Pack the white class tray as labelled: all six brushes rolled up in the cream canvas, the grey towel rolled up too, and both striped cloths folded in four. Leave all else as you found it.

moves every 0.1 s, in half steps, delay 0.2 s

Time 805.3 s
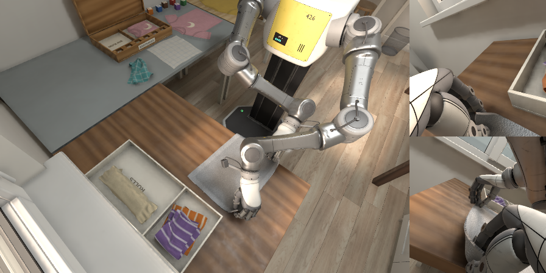C556 R584690351487594469431469435009t516538634i524563635m506563635r489564631e534625426 L538690296482597486474509596010t516463635i525437635m506437635r489436631e626629352

Rt500498500 L502496501t500500499i500499500m501500500r499500500
R501498503t499497500i500504500m500504500r500504500 L503498499t500503500i500497500m500497500r500497500
R501498503t500499500i500501500m500501500r500501500 L503498499t500501500i500499500m500499500r500499500
R504496501t499496500i500504500m500504500r500504500 L503496497t499504500i500496500m500496500r500496500
R508496502t500499500i500501500m500501500r500501500 L504496495t500501500i500499500m500499500r500499500
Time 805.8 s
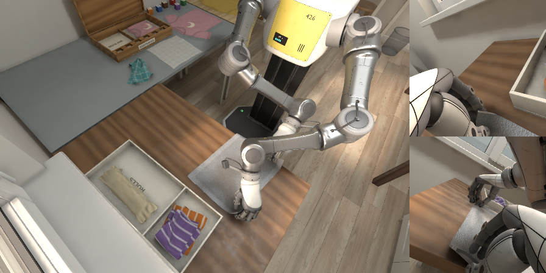C556 R584690351487594469431469435016t516535634i524567635m506567635r489567631e534625426 L539690295482597486474509596015t516465634i525434636m507433635r489433632e627629352

R512496502t499496500i500504500m500504500r500504500 L503496490t499504500i500497500m500497500r500497500
R514496502t500499500i500501500m500501500r500501500 L504494487t500501500i500499500m500499500r500499500
R516494503t499496500i500504500m500504500r500504500e514494494 L506494487t499504500i500496500m500496500r500496500
R516494503t500499500i500501500m500501500r500501500 L509494486t500501500i500499500m500499500r500499500
R512492502t499496500i500504500m500504500r500504500 L508492488t499503500i500497500m500497500r500497500
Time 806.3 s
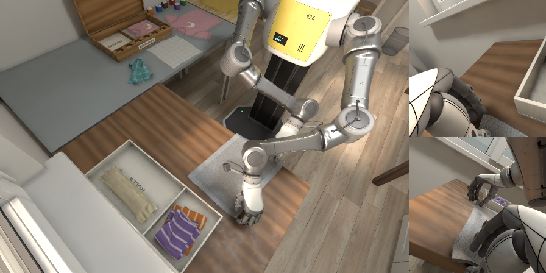C556 R587689351487594469431469435023t515531634i524570635m506570635r489571631e537624425 L540689292482597486474509596022t515468634i525430636m507430635r489430632e627628352

R508492502t500499500i500501500m500501500r500501500 L507490490t500501500i500499500m500499500r500499500
R503484503t499496500i500504500m500504500r500504500 L509482492500502500500t499504500i500496500m500496500r500496500
R501474504t500499500i500501500m500501500r500501500 L512474495500506500500t500501500i500499500m500499500r500499500
R499462504t499496500i500504500m500504500r500504500 L513460498500512500500t499503500i500497500m500497500r500497500e525478487
R496454505t500499500i500501500m500501500r500501500 L515450500500516500500t500501500i500499500m499500500r500500499e533468483
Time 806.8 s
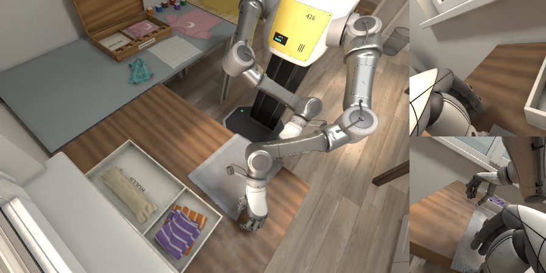C556 R589686351487594469431469435032t515527634i525575635m506575635r489575631e538623424 L543686289482597487476508597030t515472634i525426636m507426635r489426632e630627350

R494454506t499496500i500503500m500503500r500503500 L514448502500518500500t499504500i500496500m500497500r500496500e535468484
R493460508t500499500i500501500m500501500r500501500 L511454504500520500500t500501500i499500500m500499500r500499500
R487470513t500497500i500503500m500503500r500503500 L508462509500520500500t499503500i500497500m500496500r500497500
R480480517t500499500i500501500m500501500r500501500e475486507 L508468515500518500500t500501500i500500499m500499500r500499500
R469486526501498498500t500497500i500502500m500502500r500502500e460486512 L509472524497518501500t499504500i500496500m500497500r500496500
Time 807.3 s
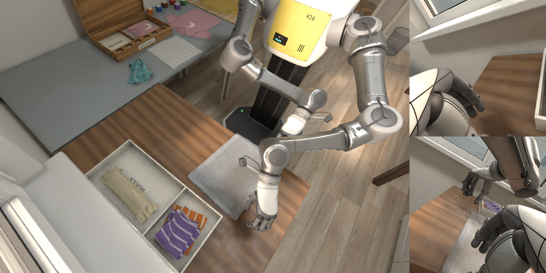C556 R588676353487594469431469435038t514524634i525578635m507578635r489579631e534618424 L546674289480597490492509599035t514475634i525424636m506423635r489423631e640619346

R455486534t500499500i500501500m500501500r500501500e445488520 L511474531497520501500t500501500i500499500m501500500r500499500
R445486541499498497500t500498500i500502500m500502500r500502500e434492527 L510476539497522501500t500503500i500497501m500497500r500497500
R437488545499496497500t500499500i500501500m500501500r500501500e426490535 L509476543497522501500t500501500i500499500m500499500r501500500
R430490549499496497500t500498500i500502500m500502500r500502500e419490543 L512478548497522501500t500503500i500497500m500497500r500498500
R424490553499496496500t500499500i500501500m500501500r500501500e416488551 L513478552497522501500t500500499i500500499m499500500r499500500
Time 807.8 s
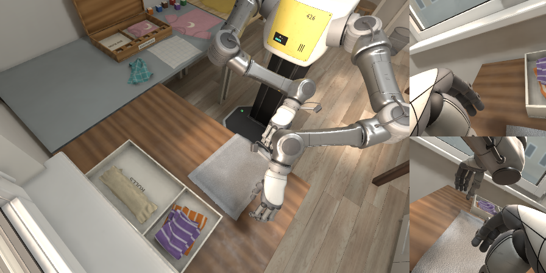C556 R575672361490594468432470433043t514521634i525580635m507581635r489581632e518614430 L548668298477597491511512599042t514478634i525420636m507420635r489420631e651615344

R423492555499496496500t500498500i500502500m500501500r500501500e416490559 L512482554497522501500t500502500i500498500m500498500r500498500
R424492553499496497500t500499500i500501500e422484561 L509482556497522501500t500501500i500499500m500499500r500499500
R425494549501496498500t500498500i500501500m500501500r500501500 L511486558497520501500t500502500i500498500m500498500r500498500
R428494546501496496500t500499500 L509488557497520501500m500499500r500499500
R434496542t500498500i500501500m500502500r500502500e439488566 L507492557497518501500t500502500i500498500m500498500r500498500
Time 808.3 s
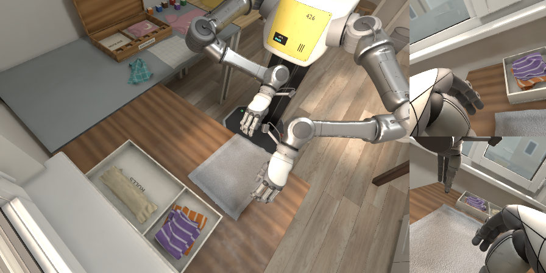C556 R555670375495594466434471431046t513519634i525582635m507582635r489582632e496611446 L551663312474596493531515594046t514480634i525418635m506418635r489418631e662612344

R442496536499498497500t500499500m500501500r500501500e452484558 L506496554497516501500t500501500i500499500m500499500
R451498528501496498500t500499500i500502500m500502500r500502500e460484552 L504498554497514501500t500502500i500498500m500498500r500498500
R457500524i500501500m500501500r500501500e466488548 L502498553497514501500t500501500i500499500m500499500
R459500523500498500500t500498500i500502500m500501500r500502500e471496545 L497502554497514501500t500502500i500499500m500499500
R459500523498498499500t500499500i500501500r500501500e473494546 L495504555499512502500t500501500r500499500
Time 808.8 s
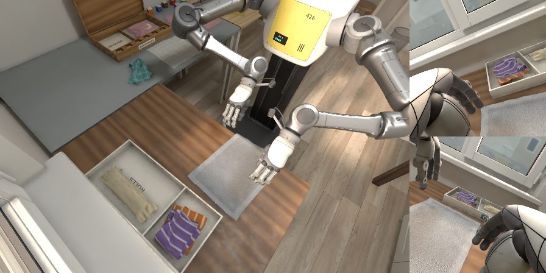C556 R540670383498594466435473429050t513518634i525584635m507584635r488585631e483607462 L552662326472596494544519588051t513482634i525416635m506416636r489415631e667613345

R460500521t500498500i500501500m500501500r500501500 L491506560499512502500t500502500i500498500m500499500r500498500
R460502519501498498500t500499500 L490506562497512501500t500501500i500499500r500499500
R463502517t500498500i500502500m500502500r500502500 L488510563497510501500t500501500i500498500m500498500r500498500
R463502516501498498500t500499500i500501500m500501500r500501500 L485512565497510503500i500499500m500499500r500499500e479522501
R467504512t500498500i500502500m500502500r500502500 L485516567497510503500t500502500i500498500m500498500r500499500e477520501
